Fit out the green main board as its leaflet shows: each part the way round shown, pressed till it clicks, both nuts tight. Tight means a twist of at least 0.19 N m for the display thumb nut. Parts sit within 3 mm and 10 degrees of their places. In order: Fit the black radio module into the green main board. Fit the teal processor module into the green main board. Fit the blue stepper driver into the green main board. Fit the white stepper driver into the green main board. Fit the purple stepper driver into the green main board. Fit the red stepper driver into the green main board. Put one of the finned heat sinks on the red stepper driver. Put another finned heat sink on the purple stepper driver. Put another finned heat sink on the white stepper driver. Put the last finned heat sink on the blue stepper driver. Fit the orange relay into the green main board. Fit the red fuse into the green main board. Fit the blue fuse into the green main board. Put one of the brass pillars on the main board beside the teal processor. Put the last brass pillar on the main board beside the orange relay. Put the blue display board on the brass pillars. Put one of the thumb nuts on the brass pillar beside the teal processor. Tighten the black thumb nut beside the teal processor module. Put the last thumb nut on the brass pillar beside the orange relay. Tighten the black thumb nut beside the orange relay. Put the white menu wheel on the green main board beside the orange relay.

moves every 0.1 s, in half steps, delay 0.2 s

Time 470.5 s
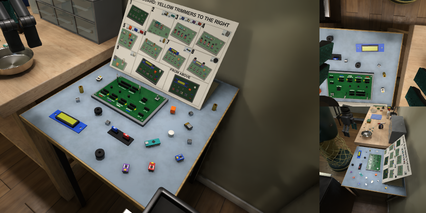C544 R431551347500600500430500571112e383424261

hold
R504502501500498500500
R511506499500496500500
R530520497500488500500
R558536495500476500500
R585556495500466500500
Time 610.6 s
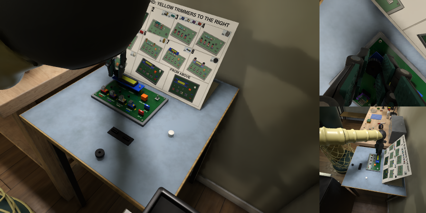C544 R470604403500600500600500491022e485510290

R500500500500592500500e492480506
R500500500500604500500
R500500500500604500500e487472509
R500500500500604500500
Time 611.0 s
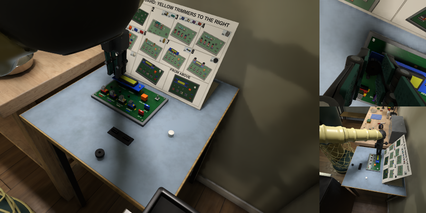C544 R470604403500600501585501447022e484507290

R500500500500606500500e484468512
R500500500499608497500e483468514
R500500500499608497500
R500500500498608499500
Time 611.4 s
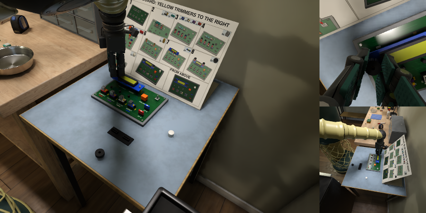C544 R470604403500600501522501403022e481500293

R500500500500608500500e476464518
R500500500500608500500
R500500500500610500500e471462520
R500500500498612499500
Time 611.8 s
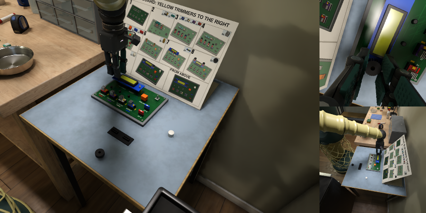C544 R470604403501600501445501416021e476492296

R500500500498614499500e465460527
R500500500498614499500
R500500500498614499500e459458531
R498500499498612499500
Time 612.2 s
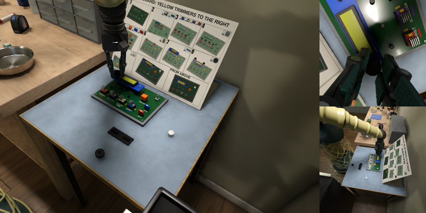C544 R470605403500600500401500484021e470484301

R498500499499612497500e449458537
R498500499499612497500
R498500499498612499500
R500500500498614499500e443464543
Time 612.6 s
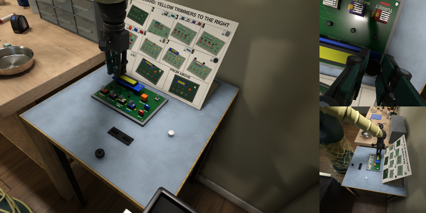C544 R470605404500600500423500564021e460475308

R500500500498614499500
R500500500498612499500
R500500500498612499500e433474546
R500500500496612499500
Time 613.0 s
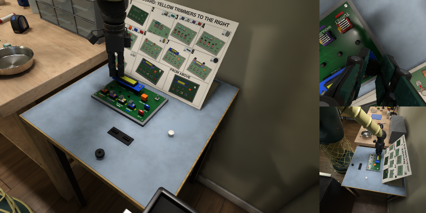C544 R470605403499600500497500600021e449467316

R500500500496612499500e432482550
R500500500498614499500
R500500500498614499500
R500500500498612499500e428494549
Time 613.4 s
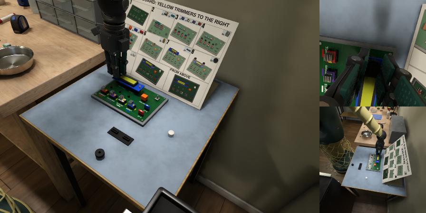C544 R470605403498600500564501577021e435463326

R498500499499612497500
R500500500499598497500e434502544
R500500500498572499500
R500500500498542499500
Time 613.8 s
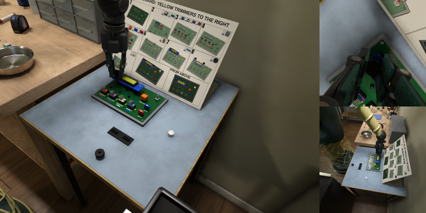C544 R470605403498600501600502492021e420461336

R500500500499518497500
hold
hold
R500500500500500500515
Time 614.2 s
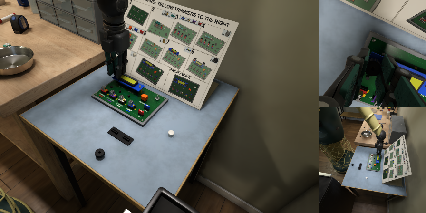C544 R470605403499600501590502456021e414462341

R500500500500500500510
hold
hold
R500500500500498500500
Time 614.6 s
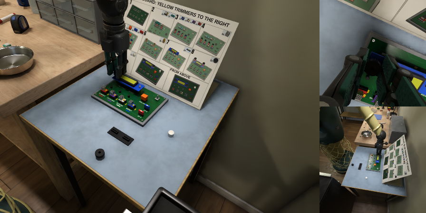C544 R470605403499600501590502456025e413462341

R500500500500482500500
R498500499500464500500
R498500499500434500500e542496471
R500500500500404500500
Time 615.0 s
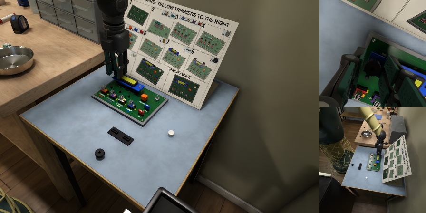C544 R470605404499600501592502461031e414462341

R502500501500390500500e569502452
R500500500500388500500
R498498499500388500500
R500498500500388500500e571514453
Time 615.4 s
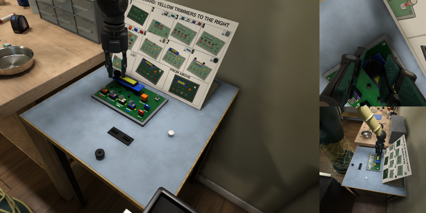C544 R470605403499600500597501524031e425461333

R500500500500388500500
R500500500499388502500
R498500499499388502500e567528454
R498500499500388500500
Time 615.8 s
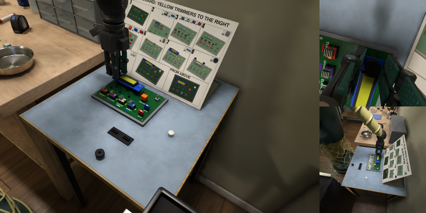C544 R470605404499600500547501588031e439464323

R500500500500388500500e562534456
R500500500500386500500
R500500500500386500500
R498500499499388502500e555542463
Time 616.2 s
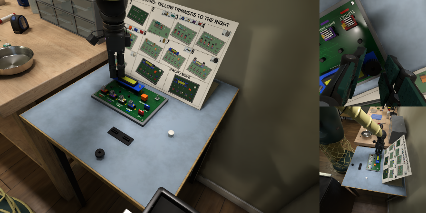C544 R470605403500600499465501594031e453470314

R498500499499388502500
R500500500500388500500e548544467
R500500500500388500500
R500500500500388500500
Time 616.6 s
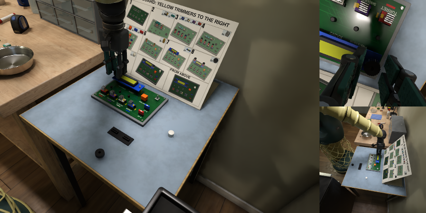C544 R470605403500600499407501536031e464478305

R500500500500388500500e538544472
R500500500500388500500
R500500500499388502500
R498500499499390502500e527540479
